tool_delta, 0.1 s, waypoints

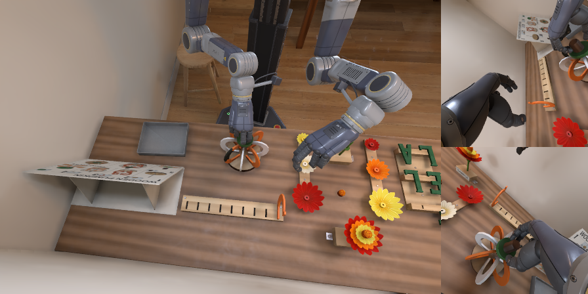R 58 723 399, 1 100 1, -3 1 -100, 35, tips 15 22 124, 24 71 125, 6 72 126, -10 41 64, -22 39 59. L 221 603 239, -8 93 -35, 94 18 28, 63, tips 15 -8 124, 24 -85 126, 6 -86 125, -10 -40 66, -21 -39 59. Base. Camera 908, -3 90 43, 100 4 0

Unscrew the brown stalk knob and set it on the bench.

R502501501500499553501t500500500i500500500m500501500r500500501l500500500 L500500501500500500499t500500500i500499500m500501500r500500500l500500500 B500500500
